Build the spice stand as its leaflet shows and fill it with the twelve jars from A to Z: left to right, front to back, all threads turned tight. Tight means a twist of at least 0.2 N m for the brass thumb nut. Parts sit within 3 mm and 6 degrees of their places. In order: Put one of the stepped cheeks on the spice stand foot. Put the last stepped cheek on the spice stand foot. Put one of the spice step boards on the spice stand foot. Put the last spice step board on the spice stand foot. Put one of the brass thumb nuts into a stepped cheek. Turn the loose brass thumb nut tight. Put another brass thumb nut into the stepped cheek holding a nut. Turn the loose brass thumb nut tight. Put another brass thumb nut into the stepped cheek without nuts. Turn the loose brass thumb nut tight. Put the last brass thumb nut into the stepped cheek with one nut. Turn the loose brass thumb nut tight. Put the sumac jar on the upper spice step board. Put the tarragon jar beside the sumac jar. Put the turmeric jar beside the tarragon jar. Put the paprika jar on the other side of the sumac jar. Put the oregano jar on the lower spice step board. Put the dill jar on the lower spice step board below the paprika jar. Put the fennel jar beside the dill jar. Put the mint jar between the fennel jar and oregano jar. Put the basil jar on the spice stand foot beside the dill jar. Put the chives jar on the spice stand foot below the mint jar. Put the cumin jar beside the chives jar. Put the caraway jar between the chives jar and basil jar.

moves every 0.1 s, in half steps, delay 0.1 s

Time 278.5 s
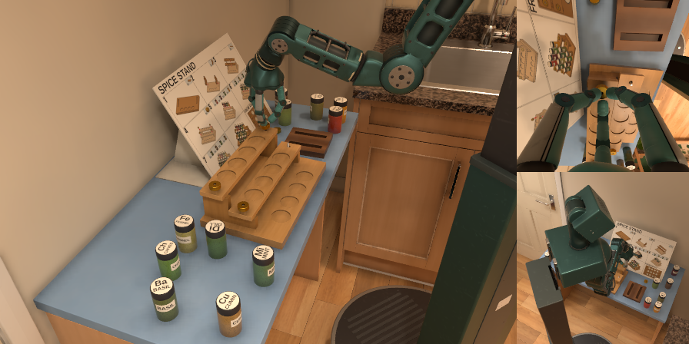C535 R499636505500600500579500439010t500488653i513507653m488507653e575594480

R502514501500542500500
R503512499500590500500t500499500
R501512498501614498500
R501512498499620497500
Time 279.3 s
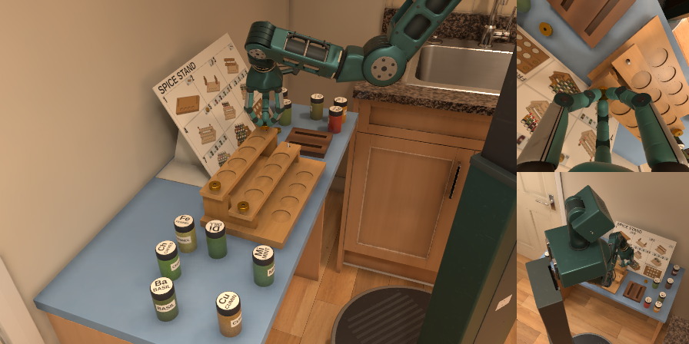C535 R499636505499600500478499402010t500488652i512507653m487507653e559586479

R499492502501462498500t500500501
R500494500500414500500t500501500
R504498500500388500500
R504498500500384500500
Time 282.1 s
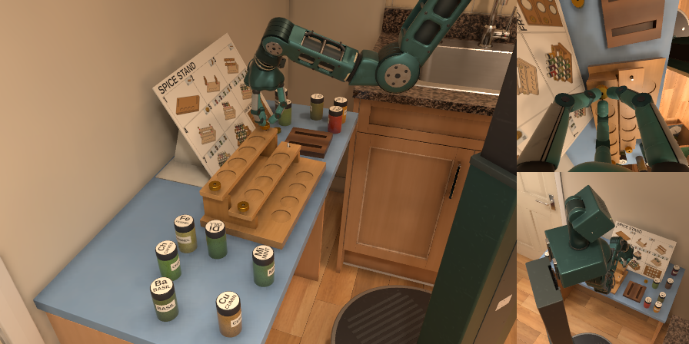C535 R499635505501600500568499427012t500488653i514508653m487507652e574594480

R500518500499478502500
R503514499498542499500
R503512499498590499500
R501512498501614498500
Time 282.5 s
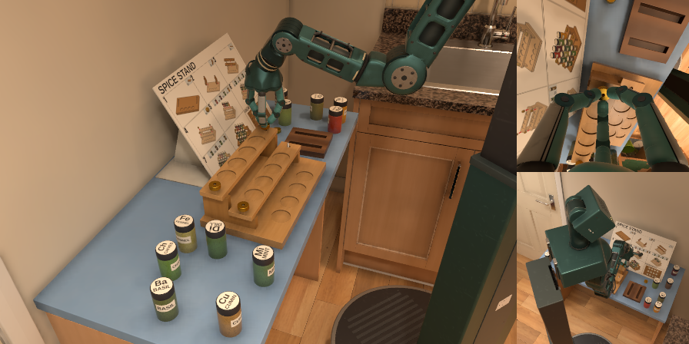C535 R499636505500600500569500428011t500488652i513508653m487507652e572593479

R501512498501620498500
R501512498501622498500
R502510501501614498500t500499501
R502500501501574498500
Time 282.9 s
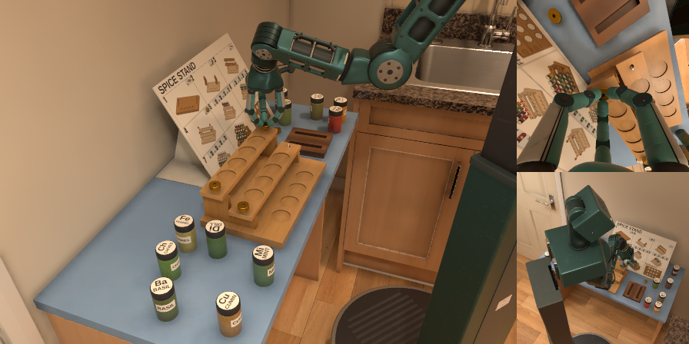C535 R498637505499600500504500400011t500488652i514508653m487507652e564589479

R502492501499524497500
R500492500499462497500
R502494501500414500500
R504498500500388500500
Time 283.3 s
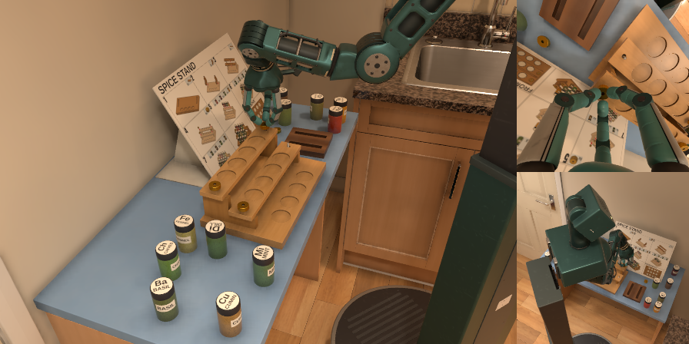C535 R498636505501600499492500400012t500487653i514508653m487507652e563589479

R504498500500382500500
R502500501500382500500t500501499
R499502502501390503500
R497510503501430503500
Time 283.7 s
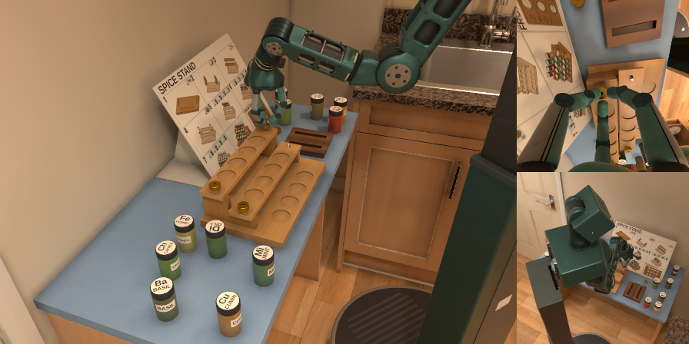C535 R499635505501600500568499427012t500488653i514508653m487507652e574594480

R499518502499480502500
R503516499498542499500
R504514500499588497500
R502512501501614498500
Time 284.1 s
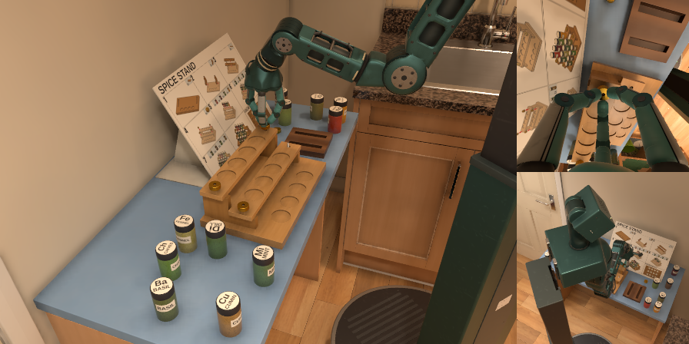C535 R498636505499600499569500428011t500487652i514508653m488507651e572593479

R501512503501620498500t500501500
R502512501501622498500m498501501
R502510501502614496500t500502501
R504502502502576496500i501500500
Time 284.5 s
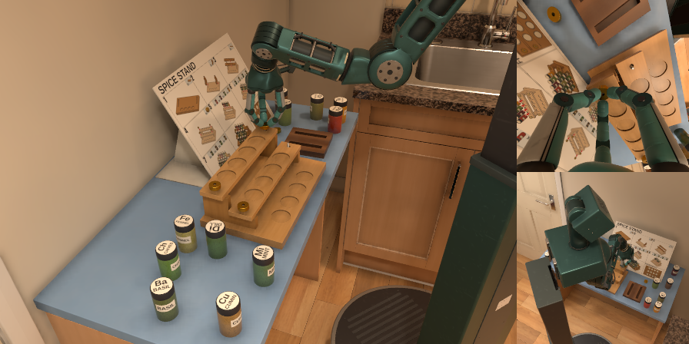C535 R498637505498600499495499400011t500488652i514508653m488507651e561587479

R504494502502524496500
R503494499501462498500t500499499
R503494499501414498500t500497499
R504496500500388500500t500498499
